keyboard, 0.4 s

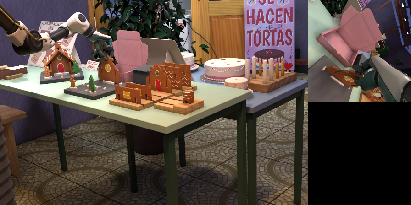R -251 391 2115, 27 94 -22, 71 -4 70, 2, tips 15 35 124, 24 52 125, 6 53 125, -9 41 57, -21 38 54. Base. Camera 536, -2 29 96, 100 7 0

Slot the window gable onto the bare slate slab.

> f10 x2
